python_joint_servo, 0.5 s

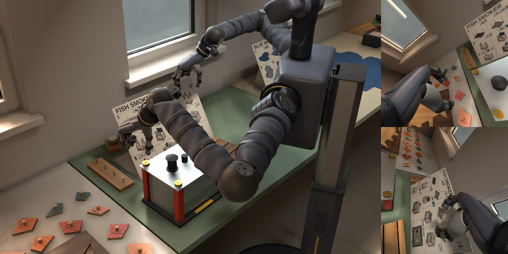R joints 100 51 -90 124 72 -67 49, 479 -112 308, 0 0 -100, 87 49 0, 56, tips 14 11 124, 24 82 126, 6 82 125, -10 40 66, -22 39 59. L joints 132 93 -114 123 85 -71 23, 438 381 332, 0 0 -100, -98 18 0, 54, tips 15 -12 124, 24 -81 126, 6 -81 125, -10 -40 66, -21 -39 60. Torso joints 764. Base. Camera -122 1304 1062, 33 -78 -53, -92 -38 -1
right.servo_j([1.744, 0.889, -1.568, 2.167, 1.264, -1.170, 0.857])
right.gripper.move(0.056)
right.move_thumb(0.014, 0.011, 0.124)
right.move_index(0.024, 0.082, 0.126)
right.move_middle(0.006, 0.082, 0.125)
right.move_ring(-0.010, 0.040, 0.066)
right.move_little(-0.022, 0.039, 0.059)
left.servo_j([2.299, 1.615, -1.991, 2.151, 1.480, -1.243, 0.395])
left.gripper.move(0.054)
left.move_thumb(0.015, -0.012, 0.124)
left.move_index(0.024, -0.081, 0.126)
left.move_middle(0.006, -0.081, 0.125)
left.move_ring(-0.010, -0.040, 0.066)
left.move_little(-0.021, -0.039, 0.060)
torso.move(0.764)
base.move(0.000, 0.000, 0.000)

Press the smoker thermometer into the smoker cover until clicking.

right.servo_j([1.744, 0.892, -1.568, 2.168, 1.258, -1.174, 0.864])
right.move_thumb(0.015, 0.011, 0.124)
right.move_index(0.024, 0.083, 0.126)
right.move_ring(-0.010, 0.040, 0.065)
right.move_little(-0.021, 0.038, 0.059)
left.servo_j([2.296, 1.606, -1.992, 2.149, 1.478, -1.239, 0.402])
left.move_thumb(0.015, -0.013, 0.124)
left.move_middle(0.006, -0.082, 0.125)
left.move_ring(-0.010, -0.040, 0.065)
base.move(0.030, -0.003, -0.222)
